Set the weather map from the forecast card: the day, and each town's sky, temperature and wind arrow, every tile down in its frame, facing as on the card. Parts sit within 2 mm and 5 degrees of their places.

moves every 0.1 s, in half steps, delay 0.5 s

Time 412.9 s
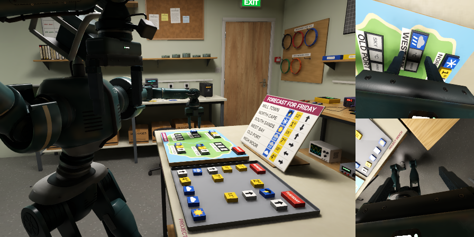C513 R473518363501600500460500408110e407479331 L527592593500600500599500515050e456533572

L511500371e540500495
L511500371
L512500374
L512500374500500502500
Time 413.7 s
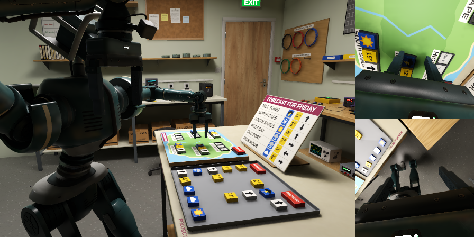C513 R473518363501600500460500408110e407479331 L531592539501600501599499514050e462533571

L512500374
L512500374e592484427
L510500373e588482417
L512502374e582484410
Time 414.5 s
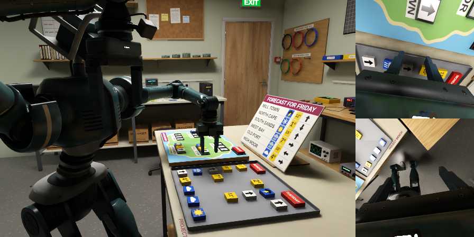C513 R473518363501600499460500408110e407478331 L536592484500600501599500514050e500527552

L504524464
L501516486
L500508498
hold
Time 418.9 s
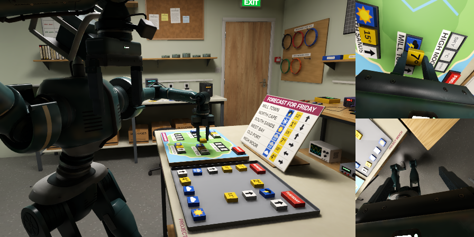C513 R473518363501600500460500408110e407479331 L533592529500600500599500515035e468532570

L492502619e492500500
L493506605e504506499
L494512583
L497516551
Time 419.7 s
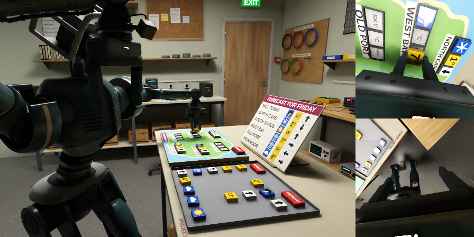C513 R473518363501600500460500408110e407479331 L528592585500600500599500515035e455534572

L500502498
hold
hold
L500504500
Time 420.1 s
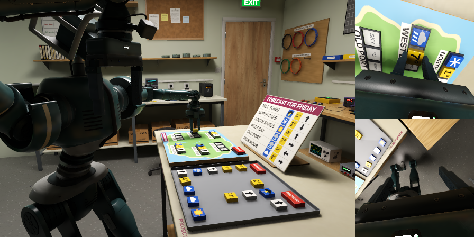C513 R473518363501600500460500408110e407478331 L528595593500600500599500515035e456534572

L500508500500498500500
L502512500
L502512498
L500512498
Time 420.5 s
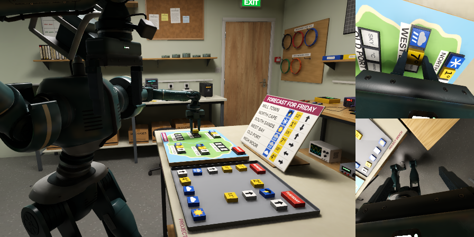C513 R473518363501600500460500408110e407478331 L528596593500600500599500515035e456534572

L500512500
hold
L500502500
hold
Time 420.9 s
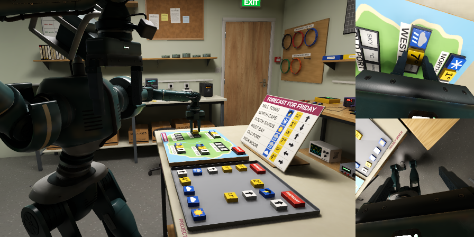C513 R473518363501600500460500408110e407478331 L528598593500600500599500516035e456534572

hold
L500500500498500500510
L500500500498500500508
hold
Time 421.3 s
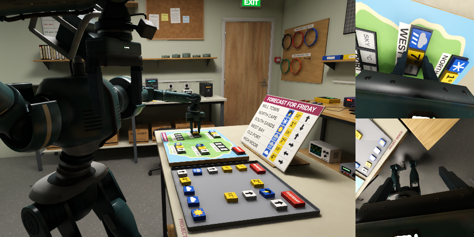C513 R473518363501600500460500408110e407478331 L528600592500600500599500515035e457534572

hold
L500496500500500500507
L500490500
L500482498
L499474494500498500500
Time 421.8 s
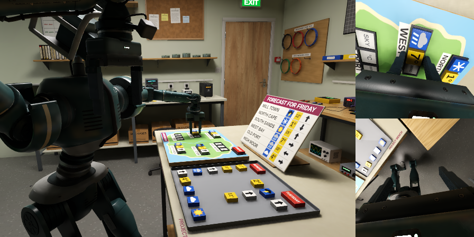C513 R473518363501600500460500408110e407478331 L528600592500600500599500515045e457534572

L501472476500492500500
L503472451500482500500e487504501
L505478423500472500500e487506501
L507488397500462502500e494502501
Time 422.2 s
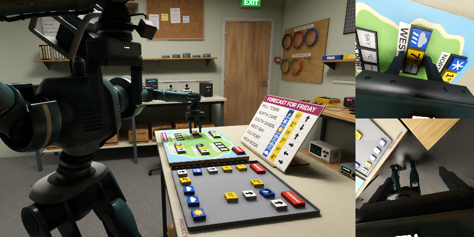C513 R473518363501600500460500408110e407478331 L528599592500600500599500515050e457534572

L508496381500456502500e506500499
L510498375500454502500e519498498
L510500373498452500500e525496497
L509500371498452500500e536494496
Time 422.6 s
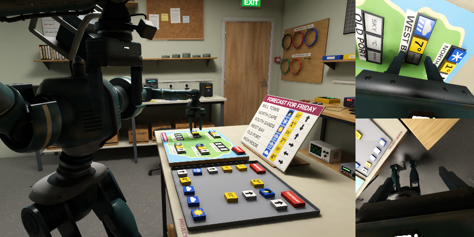C513 R473518363501600500460500408110e407479331 L529593585501600500597499525050e455534572

L508500373500452502500e549494493
L510500373500452502500e560492489
L510500373498452500500e567488484
L508498373498452500500e577486478
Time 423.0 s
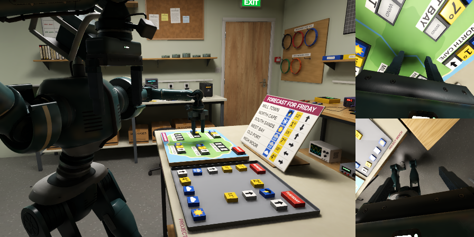C513 R473518363501600500460500408110e407479331 L530592563500600500586500550050e456534572

L508498373498452500500
L511498371498452500500
L510500373498452500500
L508502373500452502500e597482436
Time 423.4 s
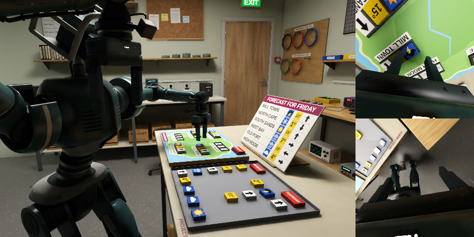C513 R473518363501600500460500408110e407479331 L532592532500600501560500580050e466532570

L510506375500452500500e594480427
L511514379498454500500
L507522397498460500500
L506526421498470500500
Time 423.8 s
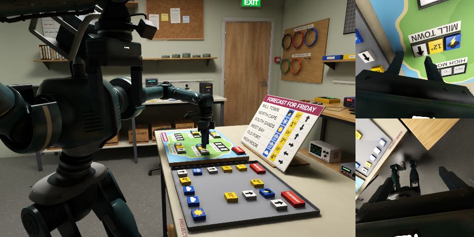C513 R473518363501600500460500408110e407479331 L534592504501600500529500596050e484529564

L503524449500480500500
L501518476500490500500
L501512494
hold
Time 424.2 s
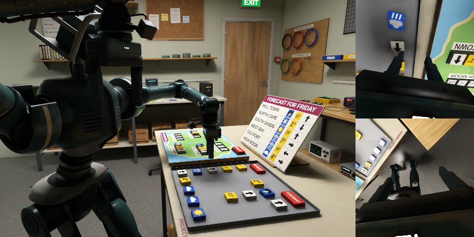C513 R473518363501600500460500408110e407479331 L535594478500600500496500600050e504526548

hold
L500500500
hold
L500504500
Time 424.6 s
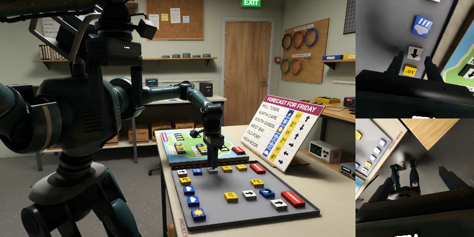C513 R473518363501600500460500408110e407479331 L536599468500600500483500599050e512527538

L500512500500498500500
L500518500
L500522500500498500500
L500522500500498500495
L500516500
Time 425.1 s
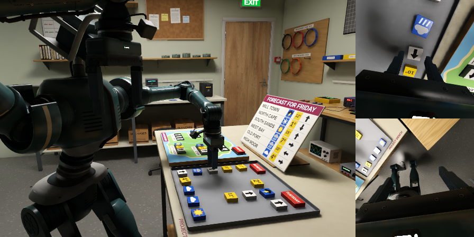C513 R473518363501600500460500408110e407479331 L536599469500600500484500599050e512527538

L500510500
hold
hold
L500498500500500500482
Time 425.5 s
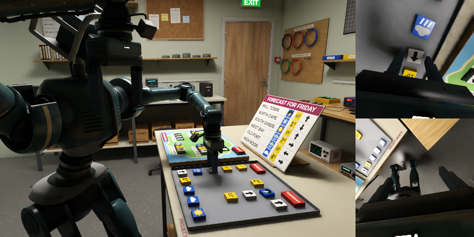C513 R473518363501600500460500408110e407479331 L536603469500600500482500598049e512529538

hold
hold
hold
hold
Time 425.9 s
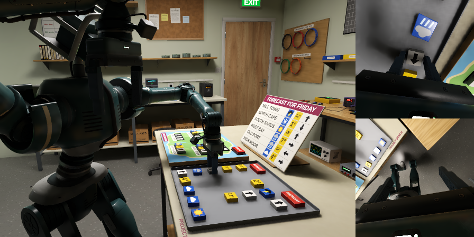C513 R473518363501600500460500408110e407479331 L536605469500600500482500598045e513530537

hold
L500492500
L500480500
L499466504500502500500
L499458512500504500500
L499454533500514500500
